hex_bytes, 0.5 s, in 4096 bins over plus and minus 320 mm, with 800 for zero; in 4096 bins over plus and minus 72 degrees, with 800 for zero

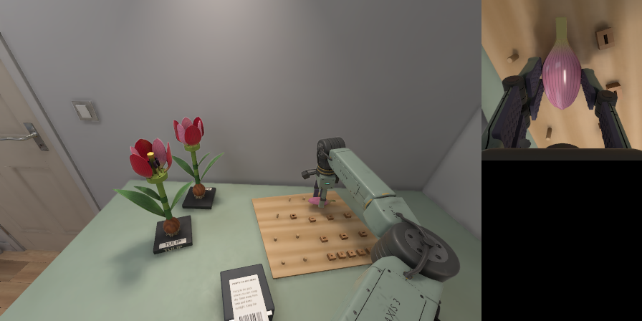R 332 530 559, 10 99 4, -17 5 -98, 43. Base. Head 14 31. Camera 592, 0 52 85, 100 0 0

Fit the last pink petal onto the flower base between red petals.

90C81E6E2A6A648AC6A77800800800800800
